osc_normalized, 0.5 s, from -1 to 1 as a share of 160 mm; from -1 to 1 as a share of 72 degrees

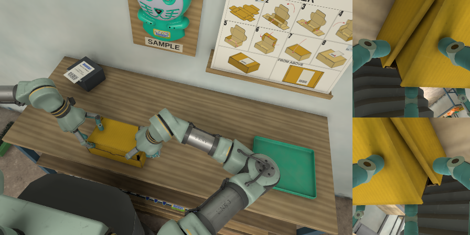R 396 -72 90, 0 41 -91, -90 -40 -18, 64, tips 0 -43 147, 32 18 147, -35 20 147. L 403 114 89, -1 -41 -91, 87 -45 19, 63, tips 0 43 147, 31 -18 147, -34 -20 147. Base. Camera 58 -259 884, 54 10 -84, 24 -97 4

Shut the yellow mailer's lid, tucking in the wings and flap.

[0.110, -0.004, -0.115, -0.001, -0.039, 0.011, 0.08, 0.000, 0.000, 0.000, 0.026, 0.019, 0.000, -0.008, 0.012, 0.001, 0.106, -0.002, -0.109, -0.002, -0.034, -0.009, 0.10, 0.000, 0.000, 0.000, 0.027, -0.016, 0.000, -0.016, -0.017, -0.002, 0.000, 0.000, 0.000]
